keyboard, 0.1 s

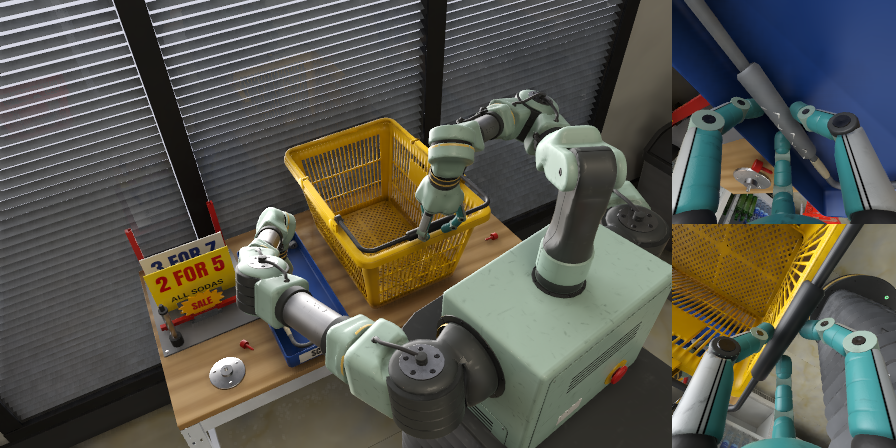R 142 778 836, -8 98 18, 40 20 -89, 32, tips 0 -20 151, 24 12 146, -23 13 146. L -248 1031 870, -19 98 -9, 88 21 42, 32, tips 0 15 149, 23 -17 147, -23 -16 148. Base. Camera 1054, -6 67 74, 100 8 0

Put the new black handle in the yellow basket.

R> x15 L> x15
